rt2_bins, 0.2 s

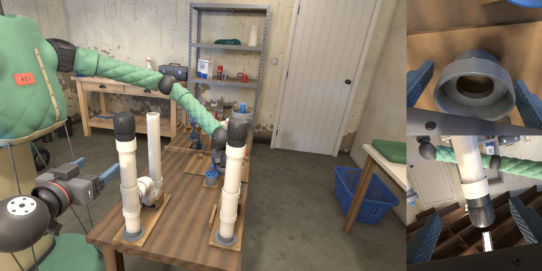R 615 -333 357, 4 100 -4, -100 4 0, 86. L 888 300 27, 10 24 -97, -92 38 0, 98. Base. Camera 946 -785 655, -15 91 -38, 98 18 5

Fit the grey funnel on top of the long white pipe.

0 128 128 128 128 128 128 56 128 128 128 126 128 130 121 128 128 128
